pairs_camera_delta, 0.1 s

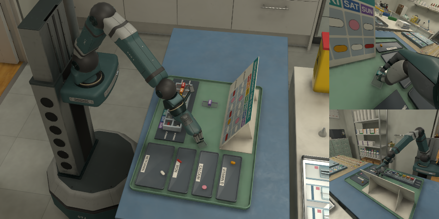R 132 109 1662, 34 57 75, 39 64 -66, 2, tips 15 33 125, 16 58 126, 7 43 71. Base. Camera 1275, -3 -71 -70

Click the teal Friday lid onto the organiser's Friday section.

position x=-1 y=+2 z=+1 rotation rx=+2.0 ry=+7.4 rz=+0.2 grip=-2 thumb thumb_x=+0 thumb_y=+4 thumb_z=-1 index index_x=+0 index_y=-4 index_z=-1 middle middle_x=+0 middle_y=+0 middle_z=-2 | base forward=+0 left=+0 turn_left=+0.0
